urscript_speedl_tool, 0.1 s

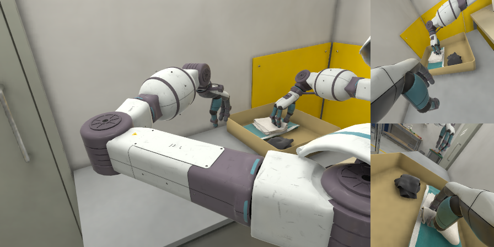R 443 654 1259, -15 99 -6, -94 -16 -31, 13, tips 22 38 154, 30 72 155, 6 72 155. L 102 484 1003, 0 100 0, -60 0 -80, 46, tips 21 -25 153, 29 -91 154, 6 -91 154. Base. Camera 704, -4 44 90, 100 8 0

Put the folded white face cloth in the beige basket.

speedl(in_tool([0.002, 0.013, 0.000, 0.00, 0.00, 0.00]), a=5) # right
rq_move(255) # right
set_thumb([0.002, 0.011, 0.002]) # right
set_index([0.000, -0.014, 0.002]) # right
set_middle([0.000, -0.012, 0.000]) # right
speedl(in_tool([0.000, 0.000, 0.000, 0.00, 0.00, 0.00]), a=5) # left
rq_move(157) # left
set_thumb([0.000, 0.000, 0.000]) # left
set_index([0.000, 0.000, 0.000]) # left
set_middle([0.000, 0.000, 0.000]) # left
set_base([0.000, 0.000, 0.00])
